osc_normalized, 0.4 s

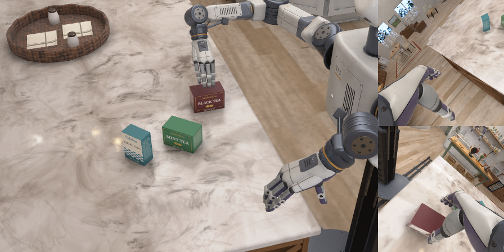R 436 -423 1050, 0 1 -100, 3 100 1, 94, tips 15 -8 124, 21 101 126, 4 101 125, -13 102 122, -28 101 104. L 460 401 1252, 0 0 -100, -96 29 0, 96, tips 15 12 123, 21 -106 124, 4 -106 125, -13 -107 122, -28 -104 102. Camera 833 1087 2072, -16 -76 -63, -97 24 -4

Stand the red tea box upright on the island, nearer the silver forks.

[0.008, 0.008, -0.133, -0.002, 0.000, 0.109, -0.97, 0.000, 0.000, 0.000, 0.000, 0.000, 0.000, 0.000, 0.000, 0.000, 0.000, 0.000, 0.000, 0.000, 0.000, 0.000, -0.003, 0.001, -0.004, 0.000, 0.000, 0.000, -1.00, 0.000, 0.000, 0.000, 0.000, 0.000, 0.000, 0.000, 0.000, 0.000, 0.000, 0.000, 0.000, 0.000, 0.000, 0.000]
